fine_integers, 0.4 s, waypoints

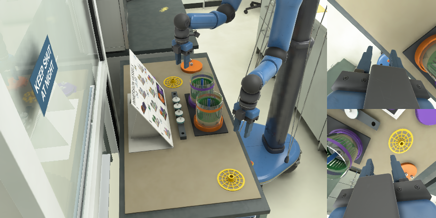R 508 98 165, 0 1 -100, 63 -78 -1, 44. L 322 522 76, 10 12 -99, 57 -82 -4, 44. Base. Camera 698 1459 1026, -5 -77 -64, -99 10 -5
50842,9784,16504,-29566,-10458,6,4399,32180,52222,7645,-29168,-9051,-2041,4407,0,0,0

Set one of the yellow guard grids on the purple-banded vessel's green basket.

55152,2702,5530,-30626,-6913,39,4399,32175,52228,7637,-29167,-9051,-2037,4407,-2,11,-1
